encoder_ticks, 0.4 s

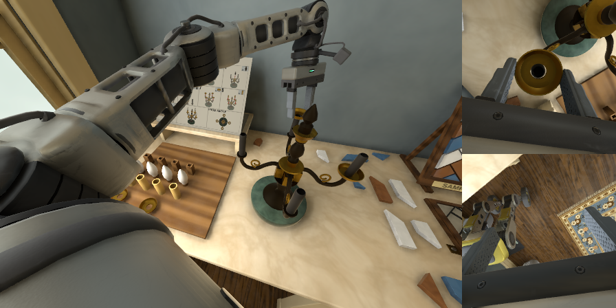R joints 24 116 14 110 129 -115 26, 250 -390 441, 0 0 -100, 0 -100 0, 110. L joints 102 19 -93 48 -68 97 -84, 567 135 285, -12 -23 -97, -90 43 1, 57. Torso joints 473. Base. Head 36 44. Camera 106 49 511, 58 43 -69, 59 -80 0
2320,3363,2205,3295,3515,739,2347,110,3203,2268,995,2592,1276,3157,1087,57,473,0,0,2048,2463,2545

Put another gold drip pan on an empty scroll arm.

2320,3363,2205,3295,3516,740,2347,110,3162,2288,988,2631,1261,3109,1092,47,473,0,0,2048,2462,2545
